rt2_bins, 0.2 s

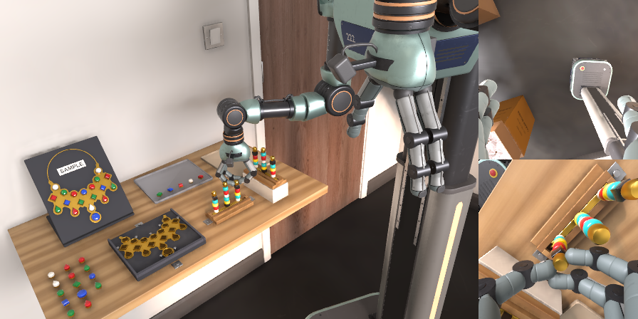R 384 -241 79, 0 0 -100, 91 -41 0, 0, tips 0 -10 129, 12 15 131, -12 -3 127. L 349 385 495, 0 0 -100, 0 -100 0, 126, tips 0 75 145, 12 -74 147, -12 -74 147. Base. Camera 630 745 739, -22 -84 -49, -95 29 -8

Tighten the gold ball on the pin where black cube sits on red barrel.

0 127 129 128 128 128 102 255 128 128 128 128 128 128 128 128 128 128 128 128 128 128 128 0 128 128 128 128 128 128 128 128 128 128 128 128
